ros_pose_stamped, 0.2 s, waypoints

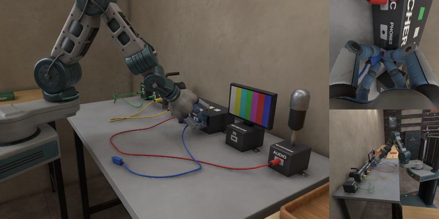R 572 -355 54, 66 -31 -68, 17 -82 54, 17, tips 0 -24 156, 11 0 151, 0 12 151, -24 0 157. Base. Camera -237 -788 391, 76 57 -31, 60 -80 0
pose: {position: {x: 0.5715, y: -0.3551, z: 0.0540}, orientation: {x: 0.899, y: 0.179, z: 0.323, w: 0.237}}
gripper: {position: 0.0171}
thumb: {thumb_x: 0.0000, thumb_y: -0.0243, thumb_z: 0.1565}
index: {index_x: 0.0114, index_y: 0.0000, index_z: 0.1515}
middle: {middle_x: 0.0000, middle_y: 0.0118, middle_z: 0.1514}
ring: {ring_x: -0.0240, ring_y: 0.0000, ring_z: 0.1568}
base: {forward: 0.0000, left: 0.0000, turn_left: 0.000}

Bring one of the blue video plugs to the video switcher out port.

pose: {position: {x: 0.5730, y: -0.3552, z: 0.0539}, orientation: {x: 0.899, y: 0.180, z: 0.322, w: 0.237}}
gripper: {position: 0.0153}
thumb: {thumb_x: 0.0000, thumb_y: -0.0244, thumb_z: 0.1560}
index: {index_x: 0.0125, index_y: 0.0000, index_z: 0.1520}
middle: {middle_x: 0.0000, middle_y: 0.0129, middle_z: 0.1519}
ring: {ring_x: -0.0220, ring_y: 0.0000, ring_z: 0.1558}
base: {forward: -0.0001, left: 0.0000, turn_left: 0.000}
